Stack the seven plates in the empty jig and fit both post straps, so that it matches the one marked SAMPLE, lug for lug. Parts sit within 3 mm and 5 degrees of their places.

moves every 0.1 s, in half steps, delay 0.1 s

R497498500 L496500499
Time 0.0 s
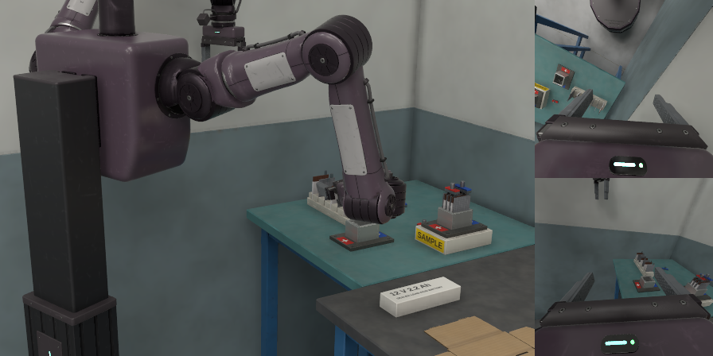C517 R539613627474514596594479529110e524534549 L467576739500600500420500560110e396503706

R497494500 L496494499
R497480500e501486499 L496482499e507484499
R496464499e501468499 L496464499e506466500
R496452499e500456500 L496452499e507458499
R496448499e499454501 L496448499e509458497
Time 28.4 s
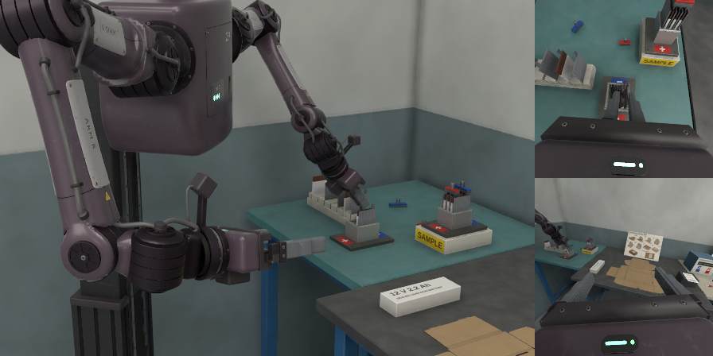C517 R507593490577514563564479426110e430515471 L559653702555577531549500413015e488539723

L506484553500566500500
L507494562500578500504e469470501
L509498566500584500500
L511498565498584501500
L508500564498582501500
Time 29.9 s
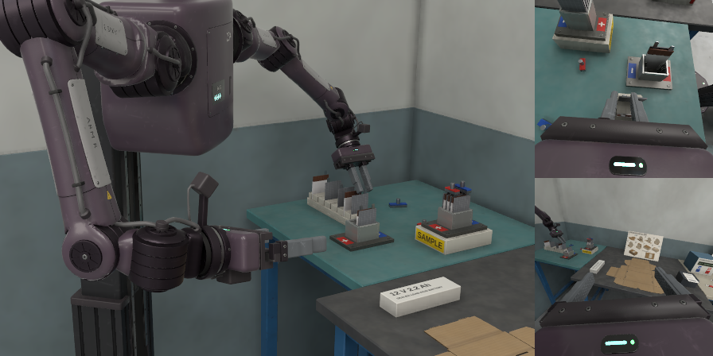C517 R507593490577514563564479426110e430515471 L565657737529579445412499452022e500556717

hold
hold
L499498498500500500478
hold
hold
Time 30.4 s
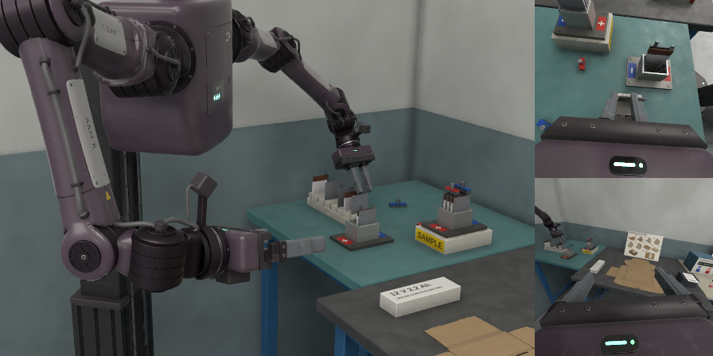C517 R507593490577514563564479426110e430515471 L565657736529579446412499452017e500556717

hold
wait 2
L497496499
L497486499
L497470499
L497448499
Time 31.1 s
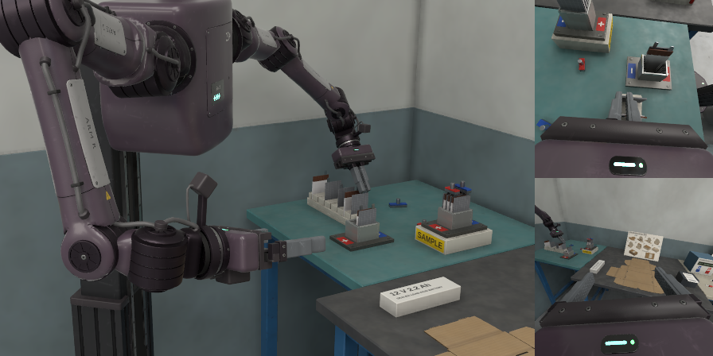C517 R507593490577514563564479426110e430515471 L565655737529579446412499452007e499553718

L495434489
L492438458
L486452426
L486472407
L489488402
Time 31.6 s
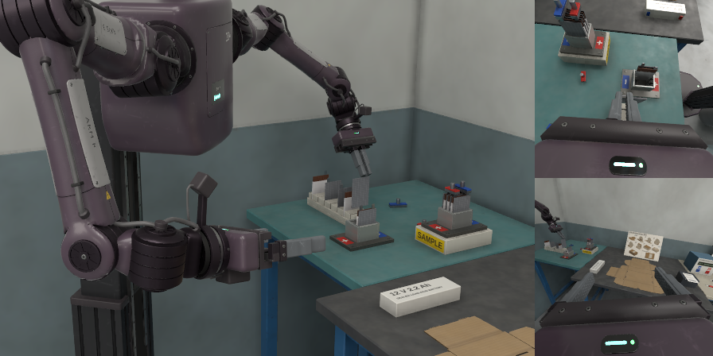C517 R507593490577514563564479426110e430515471 L563641726530579446413500452007e487539723

L496502412
L503512431
L507514455
L508512476
L503506491
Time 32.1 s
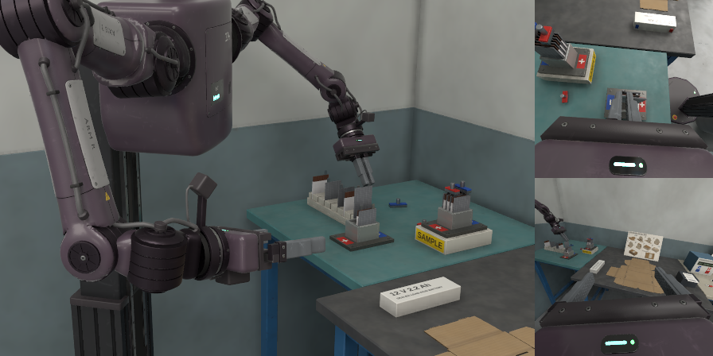C517 R507593490577514563564480426110e430515471 L564643707529579446412499452007e485538723

hold
hold
hold
hold
hold
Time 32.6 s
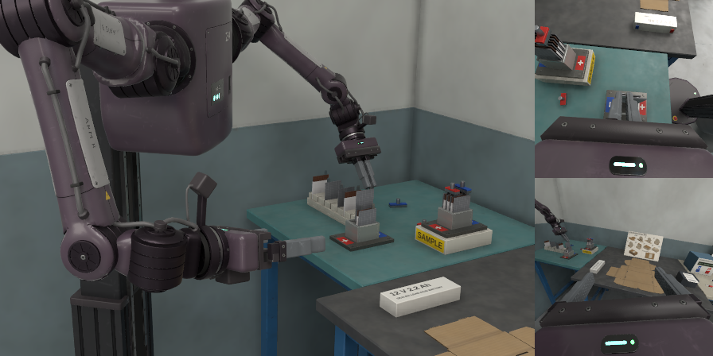C517 R507593490577514563564479426110e430515471 L564644706529579446412499452007e485538723

L499502498
L499506498
L497508499
L498508501
L497508499
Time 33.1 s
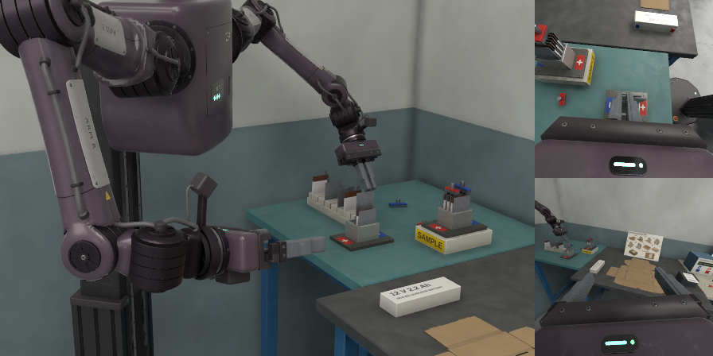C517 R507593490577514563564479426110e430515471 L564645706529579446412499452007e486539723

L497508499
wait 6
L499498498
hold
hold
hold
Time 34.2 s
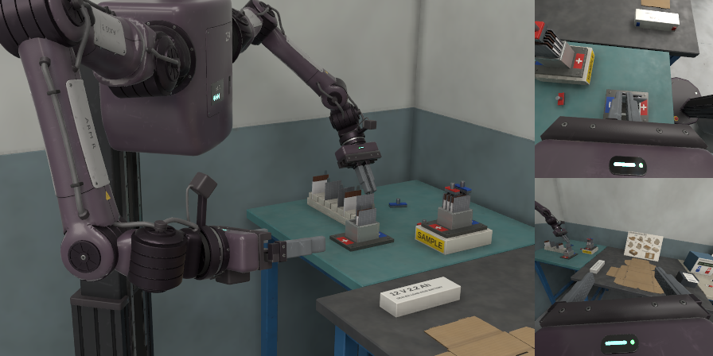C517 R507593490577514563564479426110e430515471 L564647706529579446412499452007e487539723

L497508499
L497522499
L497534499
L497538499
L497530499
L497518499502500499514
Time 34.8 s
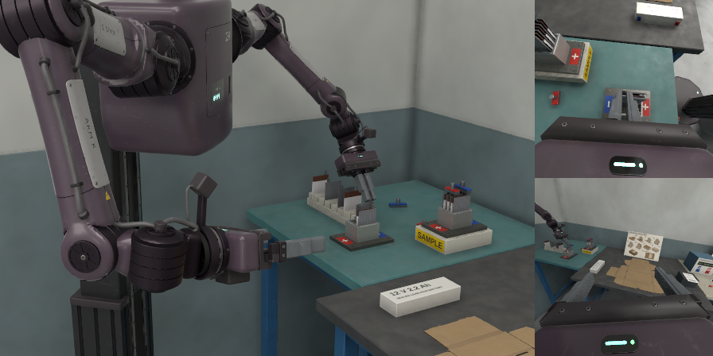C517 R507593490577514563564479426110e430515471 L564655706529579446412499452007e491543722

hold
L497500499500498500500
hold
hold
hold
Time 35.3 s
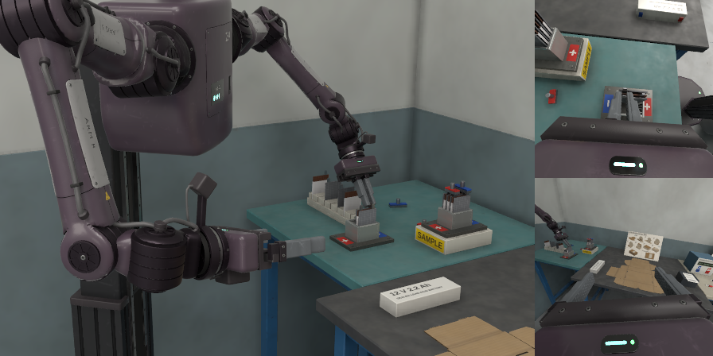C517 R507593490577514563564479426110e430515471 L564656706530579446413500451015e492544722

hold
hold
L497486499
L497474502500496500500
L496466512500472500500
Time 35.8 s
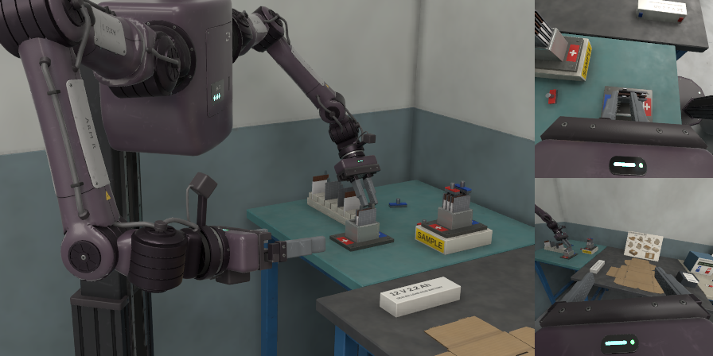C517 R507593490577514563564479426110e430515471 L564654706530579446413500451021e490542722

L495466522500446500500
L493478530501428502500e446466509
L494492535501416502500e453474504
L497498535502412499500e463482502
L495500537500412500500e472490501
